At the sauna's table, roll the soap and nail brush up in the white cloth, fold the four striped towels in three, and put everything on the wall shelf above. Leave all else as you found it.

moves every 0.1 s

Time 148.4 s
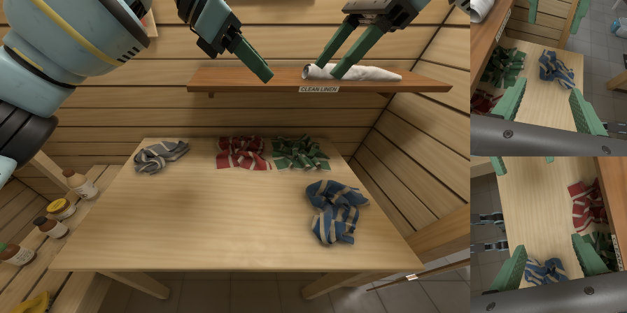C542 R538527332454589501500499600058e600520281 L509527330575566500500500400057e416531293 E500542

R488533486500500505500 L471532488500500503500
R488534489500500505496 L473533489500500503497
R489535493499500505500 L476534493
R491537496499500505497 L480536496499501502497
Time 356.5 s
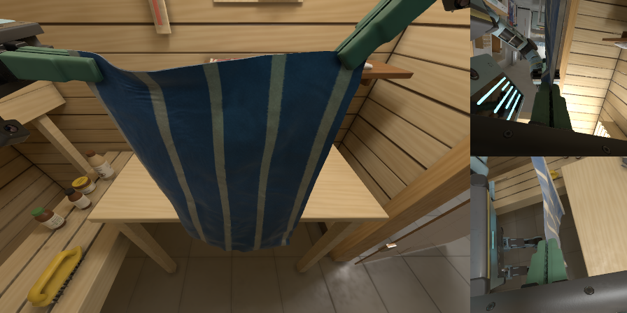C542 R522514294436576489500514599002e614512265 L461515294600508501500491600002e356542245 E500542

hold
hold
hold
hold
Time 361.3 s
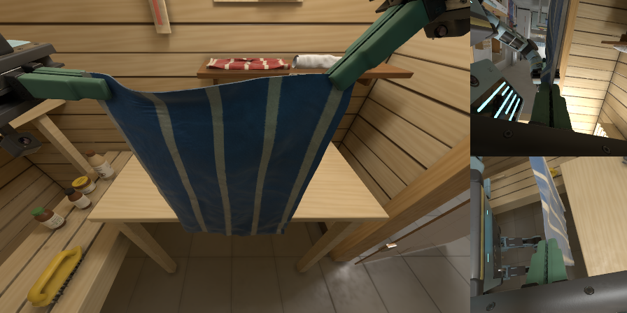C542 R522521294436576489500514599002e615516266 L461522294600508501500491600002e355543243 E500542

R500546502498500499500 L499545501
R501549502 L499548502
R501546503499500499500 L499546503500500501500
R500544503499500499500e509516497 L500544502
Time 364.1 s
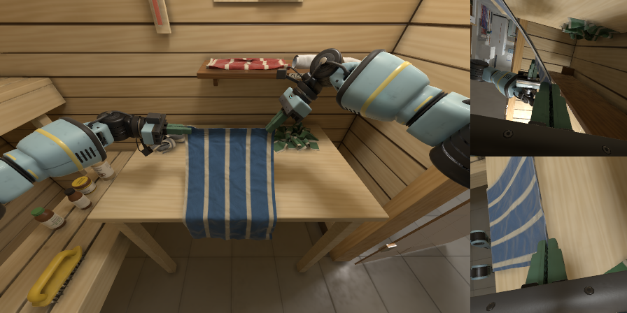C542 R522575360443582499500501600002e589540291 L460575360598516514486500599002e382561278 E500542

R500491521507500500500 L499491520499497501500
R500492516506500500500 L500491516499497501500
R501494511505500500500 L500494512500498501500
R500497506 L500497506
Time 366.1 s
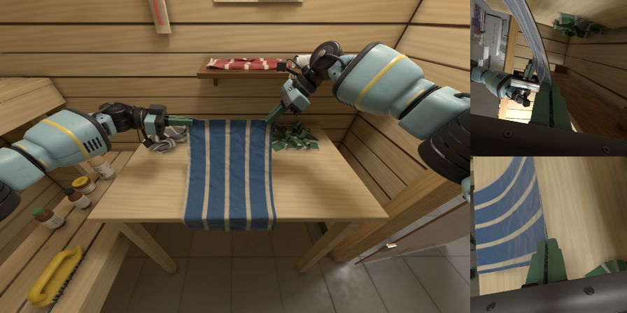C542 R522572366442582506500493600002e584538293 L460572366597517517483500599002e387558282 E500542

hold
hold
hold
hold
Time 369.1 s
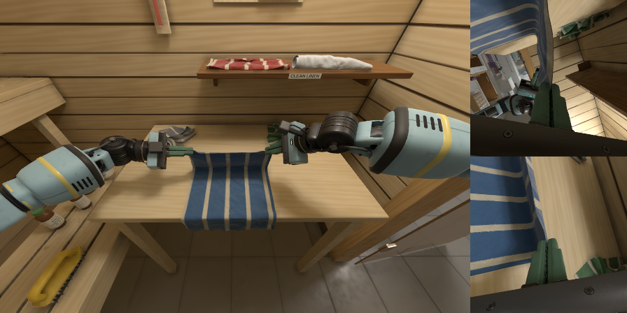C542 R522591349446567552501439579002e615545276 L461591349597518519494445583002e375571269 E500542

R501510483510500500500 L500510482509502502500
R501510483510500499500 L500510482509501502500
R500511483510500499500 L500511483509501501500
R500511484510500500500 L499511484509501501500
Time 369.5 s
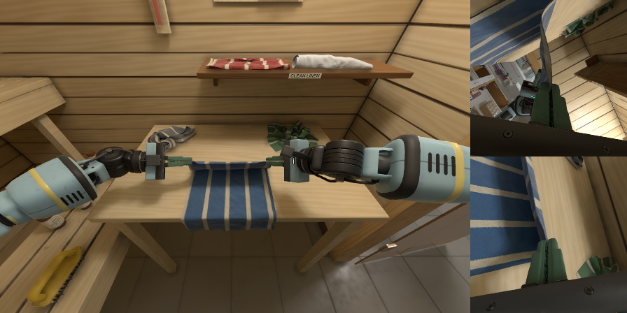C542 R522595341446559561500428570002e619551271 L461595341597518519497434575002e371573264 E500542

R501511485510500500500 L500512484509501502500
R501511486510500500500 L500511484509501502500
R501509488508500500500 L500509487507501501500
R500507491506500500500 L499507491505501501500
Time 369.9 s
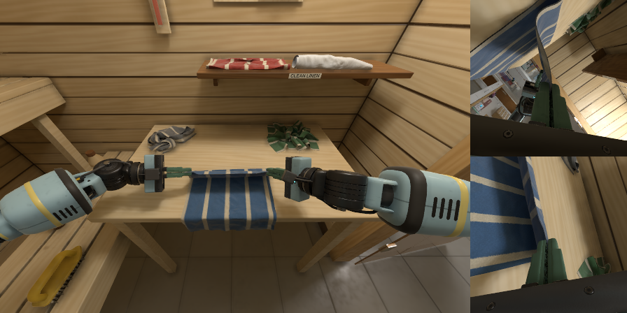C542 R522600334446550568500420559002e622560267 L461600334596517520500425566002e368576259 E500542

L499503496
L500501499501500500500
L500500500
hold
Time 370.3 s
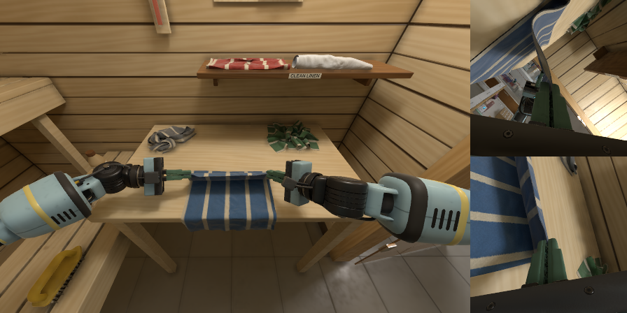C542 R522601333446548569500418557002e623562266 L461601333596517520500423564002e368576258 E500542

hold
hold
R500502496501501499500 L500501497501500500500
R500504492 L500501493
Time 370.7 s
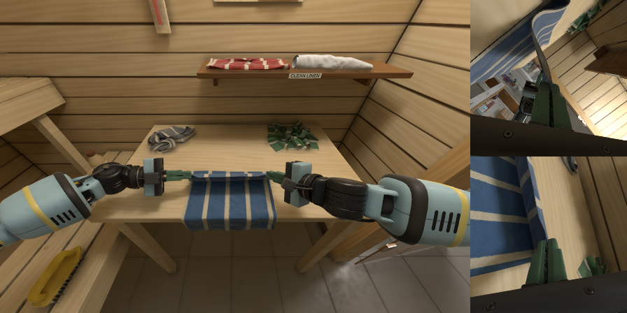C542 R522601332446548569500418557002e623562266 L461601332596517520500423564002e368576257 E500542

R500504490502500500500 L499501491502500500500
R501504490e504510492 L499501491
R500504490502500500500e503518490 L500501491502500500500
R501504491e502523488 L500500492
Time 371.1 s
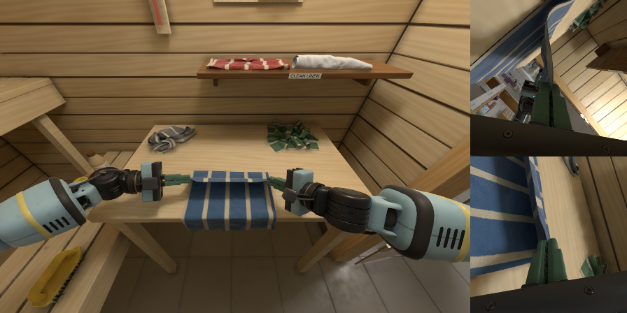C542 R522603328446546570500417555002e624567263 L461601329596516521500422562002e366577255 E500542

R501503494e502517491 L499501495501500500500
L499500498
hold
hold
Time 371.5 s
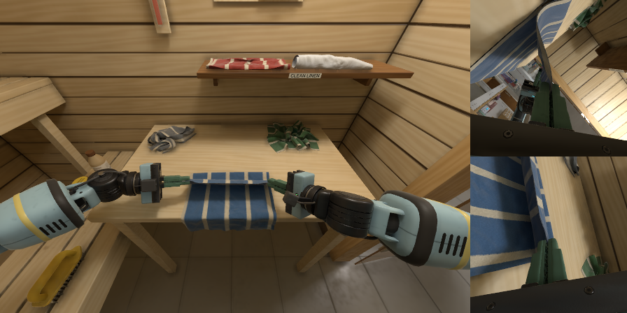C542 R522603327446546571500416555002e624571261 L461601327597516521500421561002e365577253 E500542

hold
R501500500500500500522 L500500500500500500522
hold
R500500500
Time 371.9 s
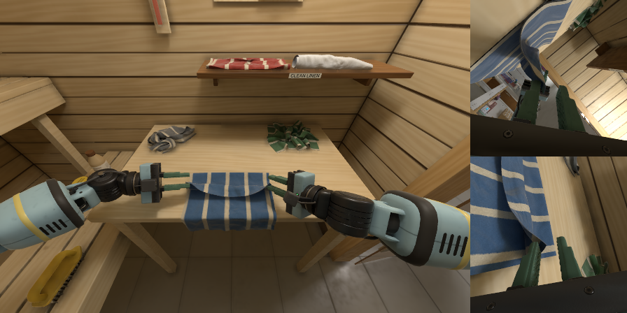C542 R523603327446546571500416555024e624571261 L460601327597516521500421561024e365577253 E500542

L500500500
hold
hold
R503498496 L494498499
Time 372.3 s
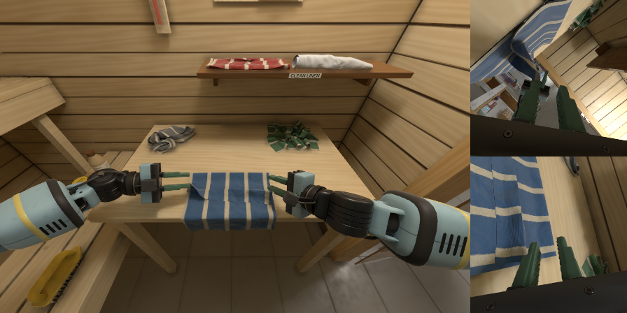C542 R522603327446546571500416555024e624571261 L460601327597516521500421561024e365577253 E500542

R506496492500500500503 L488496497500500500503
R507495490 L485495496
R506495490 L485495496
R507495491501499500500 L485496497500501500500
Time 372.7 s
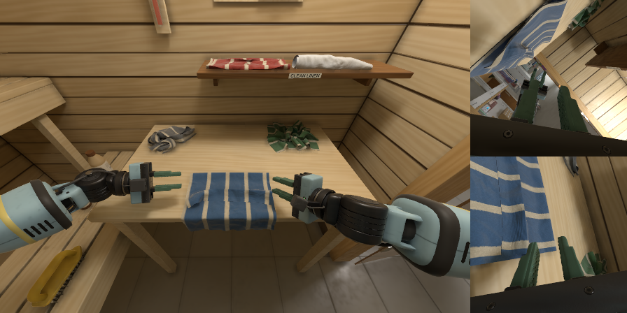C542 R525601323446546571500416555027e627570257 L454599326597516521500421561027e363574250 E500542

R507496491 L487496498
R505497495500500500500 L492497499
R501499498 L497499499
hold
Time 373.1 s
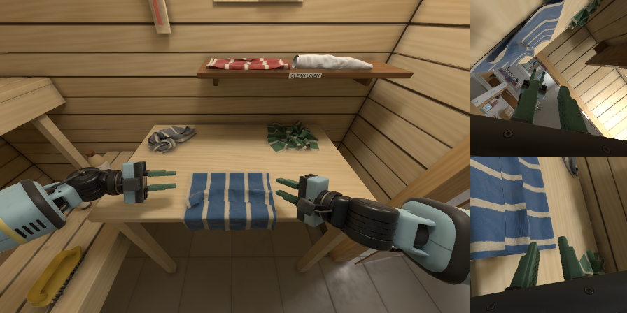C542 R527600321446546570500416554027e629568255 L451598325597516520501421561027e361573248 E500542

hold
R496500497502499501503e498517494 L500498494499500499503
R496501494504498501500e496535484 L500496489498500498500
R502503494505500500500e495543476 L499495486498500497500
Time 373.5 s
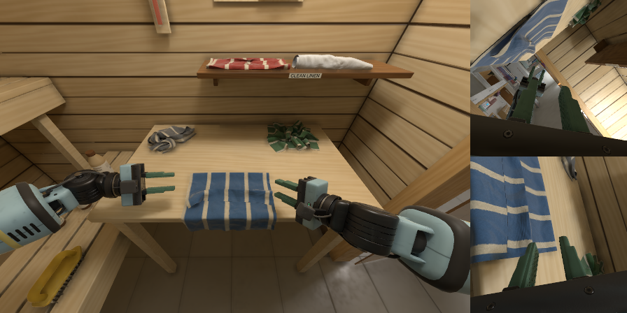C542 R526600319444543571500414551030e628576251 L451597322597515520499422563030e360573247 E500542

R503502494506500499500e492545473 L499494485498500497500
R499502493506500500500e486549471 L498495485498500498500
R502503494506501500500e481551465 L499495484498501498500
R505503494506501500503e480546462 L499495484497501497503
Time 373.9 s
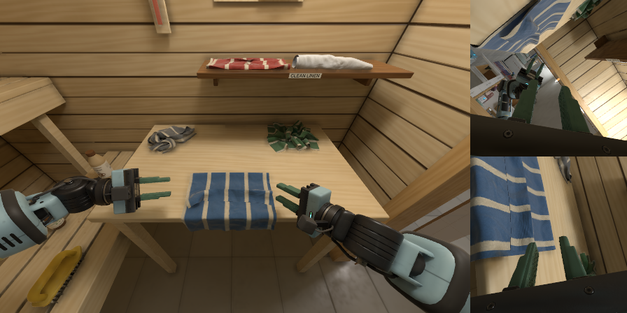C542 R527601317445536575500410543030e623596239 L450595316598512519497424565031e358571242 E500542

R504504493506501500500e480538465 L499496484497501497500
R502504493507501500504e478533466 L498495483497500497500
R502505490510500500500e469538453 L499494476496500496500
R503507485514500500503e461538440 L498493468494501494505
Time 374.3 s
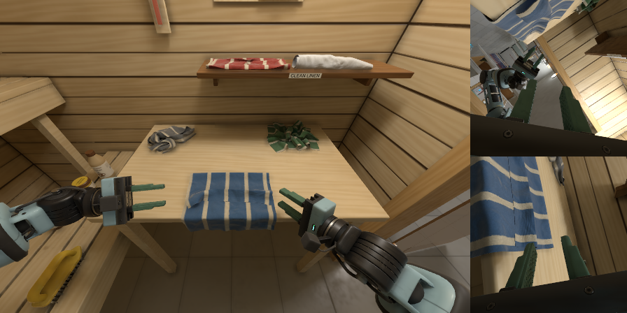C542 R528602313445526579500405531038e613611222 L450592306598507518493429570038e355568236 E500542

R503508483516501499500e463528438 L498493467493501493500
R502508484518501499503e471514446 L499494471493501492503
R501509486516500500500e481505457 L500497477491502491500
R500510486514500500500e489500467 L500500482489502489500
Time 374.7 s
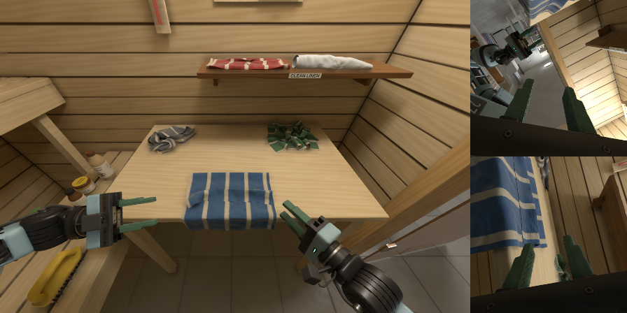C542 R529605306445506584501400507041e601619199 L449590295599497516486440578041e352564228 E500542

R499510486512500500500e493497474 L500504485488501488500
R499511486511500500505e496496479 L501507486488501488505
R499511487511500500500e499495484 L501510487488502487500
R499511487511500500500e502495488 L502514488488502487500
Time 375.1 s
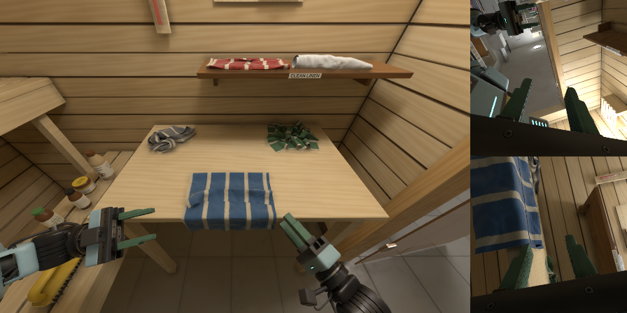C542 R528610300445491583500401490046e599618189 L449593289597481516477459588046e353567227 E500542

R500512488511500500500e505495493 L502516489488502487500
R501512489512500499505e507495498 L502518490488501488504
R499512489512499499500e508496502 L502519492487501488500
R499512490511499500500e509497506 L503520493487502487503
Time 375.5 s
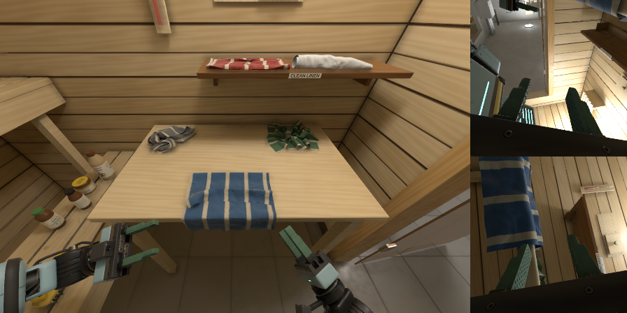C542 R528615295445477581500404473051e601615188 L450601285592467519473481594053e355575227 E500542

R500513492511500500500e508498510 L503521494488502487500
R500513493511500500504e507499513 L503522496488501488500
R500512495511500500500e506501516 L503521497487501488500
R500512496511500500500e505503519 L503520499487502487504
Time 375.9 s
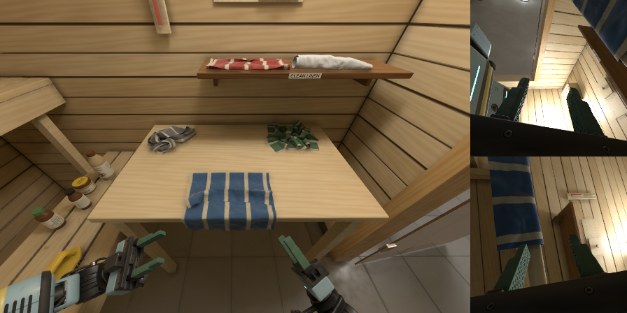C542 R529621292446464576500409458055e604615193 L451610283585454525474504596057e360586228 E500542

R499513498511500500500e503504520 L502520501488502487500
R499513499510500500504e501504520 L503520502488501488500
R499513499509500500500e500504520 L503520503487501488500
R499514499509500500500e498505520 L504520504487501488503
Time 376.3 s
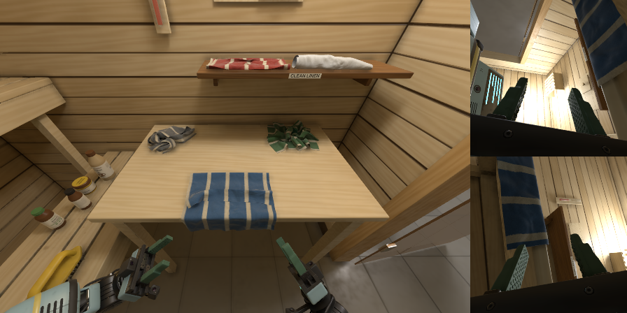C542 R528627291446453570500417445059e605617201 L453619284576444533479526594060e366596229 E500542

R498514500509500500500e496506521 L504521506488501488500
R497514501509500500503e494506522 L505522507488501487500
R497514501509500500500e492506522 L505523508487501487500
R497515501509500499500e491506522 L506524509487502488503
